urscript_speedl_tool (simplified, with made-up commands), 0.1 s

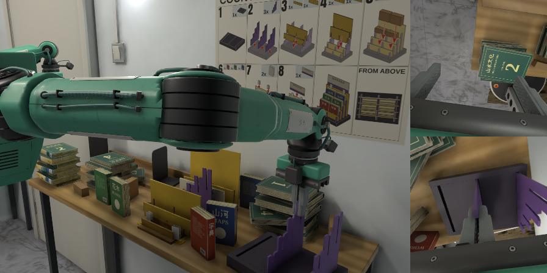R 218 354 723, -1 100 1, 67 1 -74, 3. L -637 186 1415, 1 100 1, 73 0 -69, 110. Base. Camera 1283, 0 24 97, 100 1 0

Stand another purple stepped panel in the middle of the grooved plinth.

right: speedl(in_tool([0.000, 0.002, 0.021, 0.00, 0.00, 0.00]), a=5)
right: rq_move(255)
left: speedl(in_tool([0.000, 0.000, 0.000, 0.00, 0.00, 0.00]), a=5)
left: rq_move(0)
set_base([0.000, 0.000, 0.00])
